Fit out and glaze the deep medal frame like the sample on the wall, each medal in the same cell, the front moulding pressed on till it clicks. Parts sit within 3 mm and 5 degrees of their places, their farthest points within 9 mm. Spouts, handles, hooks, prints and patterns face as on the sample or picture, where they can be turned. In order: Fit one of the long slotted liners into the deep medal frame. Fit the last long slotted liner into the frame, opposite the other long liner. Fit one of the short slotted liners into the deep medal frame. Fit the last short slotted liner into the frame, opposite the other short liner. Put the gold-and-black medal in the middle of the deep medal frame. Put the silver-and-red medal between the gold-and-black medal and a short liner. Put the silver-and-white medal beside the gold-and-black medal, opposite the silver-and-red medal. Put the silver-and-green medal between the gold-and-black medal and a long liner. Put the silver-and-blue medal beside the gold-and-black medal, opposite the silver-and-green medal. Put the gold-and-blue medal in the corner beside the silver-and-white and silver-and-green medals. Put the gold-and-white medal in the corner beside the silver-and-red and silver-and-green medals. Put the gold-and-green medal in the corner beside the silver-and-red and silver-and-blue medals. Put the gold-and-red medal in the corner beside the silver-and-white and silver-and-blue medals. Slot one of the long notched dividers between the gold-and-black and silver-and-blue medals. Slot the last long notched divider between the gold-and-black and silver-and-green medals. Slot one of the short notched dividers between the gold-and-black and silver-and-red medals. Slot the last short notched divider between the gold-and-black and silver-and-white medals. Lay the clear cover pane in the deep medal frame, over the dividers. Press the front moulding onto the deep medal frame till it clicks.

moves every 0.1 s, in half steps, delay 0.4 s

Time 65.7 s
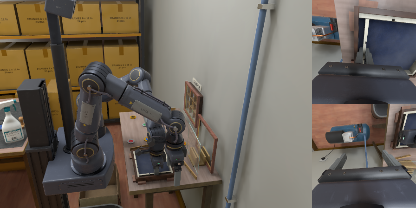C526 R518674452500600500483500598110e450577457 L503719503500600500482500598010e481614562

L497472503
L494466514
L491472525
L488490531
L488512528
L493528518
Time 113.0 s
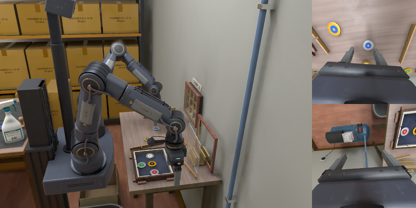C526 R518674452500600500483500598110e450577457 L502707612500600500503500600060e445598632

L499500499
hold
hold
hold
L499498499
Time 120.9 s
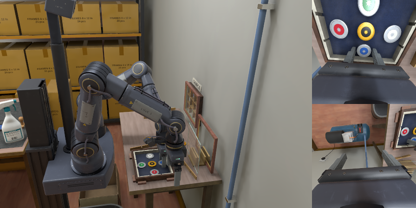C526 R518674452500600500483500598110e450577457 L511720527500600500482500598050e482611580

L499484501
L499468501
L497450500500502500500
L494442506500502500510
L487444532500504500500
L478456566500508500500e469466563
L469476597500510500500e463468583
L462492615500510500500e458472588
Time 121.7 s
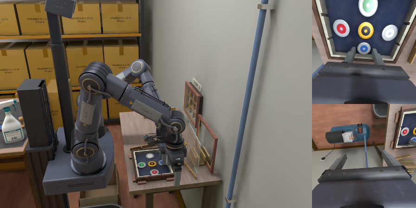C526 R518674452500600500483500598110e450577457 L511714527500600500482500598050e480608581

L460500625500508500500
L459502624500508500500
L460502622500510500500
L460502622501510501500
L463504611501508501500
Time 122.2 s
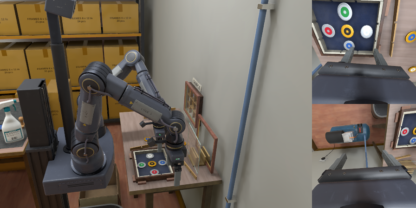C526 R518674452500600500482500598110e450577457 L505705545500600500489500599060e471599597

L468510596500508500500
L476522565500506500500e477506536
L485534539500504500500
L494538517500504500500
L497532506
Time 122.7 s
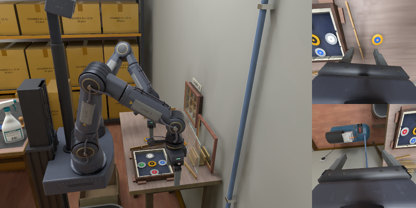C526 R518674452500600500483500598110e450577457 L495706575500600500497500600060e455593615

L497518500
hold
hold
hold
hold
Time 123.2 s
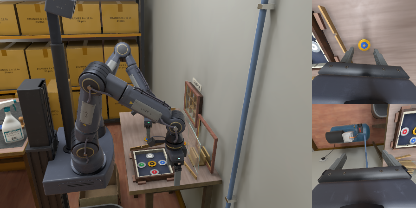C526 R518674452500600500483500598110e450577457 L492714585500600499501501600060e454596621

hold
L499500499
hold
L499500499
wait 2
L500510500500502500500
L500524500
L500530500
L497528500
L497516500
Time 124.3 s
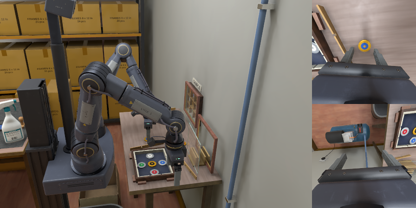C526 R518674452500600500483500598110e450577457 L492715585500600500501500600060e455596620

hold
hold
L500498500500500500460
L500500500500500500460
L497500500500500500460
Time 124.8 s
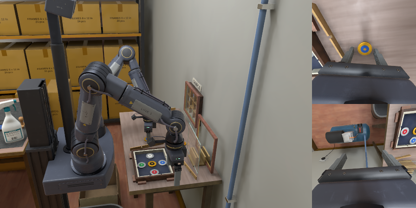C526 R518674452500600500483500598110e450577457 L492721585500600500502500600060e459600620

hold
L499498501501500499460
L500498500501500499490
L499498499500500500490
L497498500500500500490
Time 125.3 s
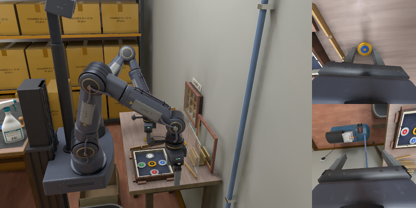C526 R518674452500600500483500598110e450577457 L492721585500600500502500600043e460600620

hold
hold
hold
hold
hold
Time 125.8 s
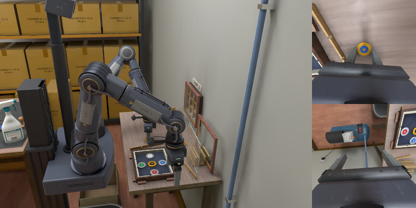C526 R518674452500600500483500598110e450577457 L492721585500600500502500600042e460600619

L499484499
L499466499
L499442499500504500500
L496432490500510500500
L488448450500518500500e485482490
L479474404500524500500
L475490374500526500500
L472496365499528501500
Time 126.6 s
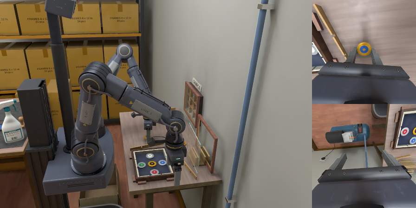C526 R518674452500600500483500598110e450577457 L492715584500600500503500600042e455596620

L472500368499528501500
L472502374500526500500
L477506399500522500500e543518433
L483512428499518499500e536520451
L491520459497512500500e527520468
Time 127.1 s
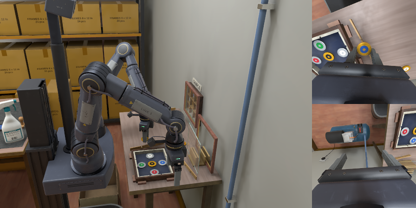C526 R518674452500600500483500598110e450577457 L488707561500600500523500597042e460594609

L496524484497508500500e519518482
L499518499500504500500
hold
hold
hold
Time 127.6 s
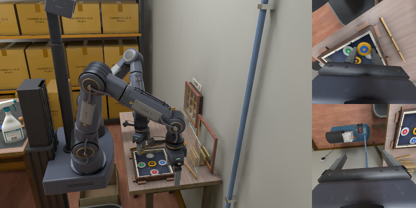C526 R518674452500600500482500598110e450577457 L483710537500600500540500592042e471598593

hold
hold
L497498503
hold
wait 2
L496510501
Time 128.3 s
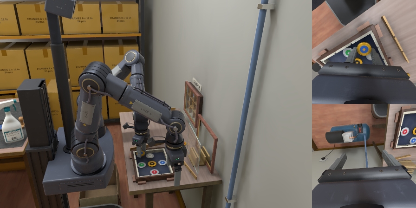C526 R518674452500600500483500598110e450577457 L483713537500600500542500591042e472599592

L494520503
L494526503
L496524504
L494522503
L496514504
L497508503
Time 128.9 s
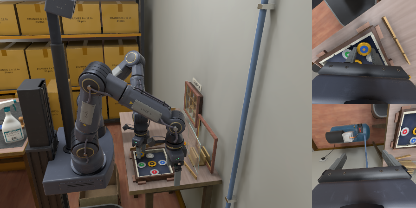C526 R518674452500600500483500598110e450577457 L483715537500600500542500591042e473600591

L499502501500500500510
L499500501500500500505
hold
hold
hold
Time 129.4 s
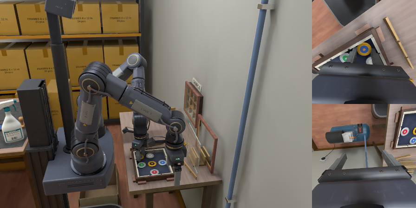C526 R518674452500600500483500598110e450577457 L482719538500600500542500591042e475602589

hold
L497498500
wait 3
L504486496
L509470492
L514452489
L517442495500496500513
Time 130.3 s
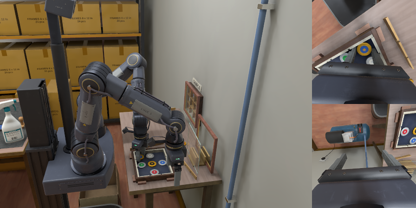C526 R518674452500600500483500598110e450577457 L482720538500600500542500591047e475602589

L525444520500490500500
L536456554500484500500e471484562
L551474590500480500500
L561490611500478500500
L566500620500476500500
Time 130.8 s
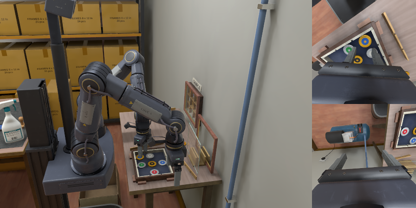C526 R518674452500600500483500598110e450577457 L486710536500600500540500592047e472599592

L568502618499476499500
L566502617500478500500
L565500618501478499500e486520555
L565500618501478499500
L568500618501478499500
